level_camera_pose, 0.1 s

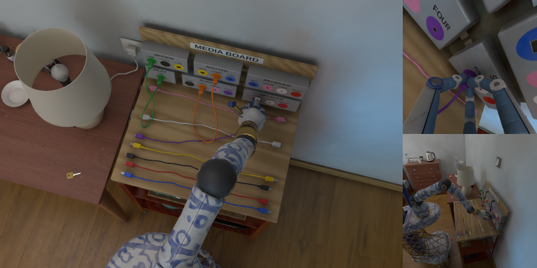R 192 1401 608, 24 54 81, 92 -40 -1, 5, tips 0 -15 145, 2 1 140, -12 7 145. Base. Camera 2248, 0 94 33, 100 0 0
R548850402524554581592460499005t500500500i500500500m500500500 B500500500

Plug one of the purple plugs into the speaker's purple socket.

R548850402524554581592460499007t500498500i501501500
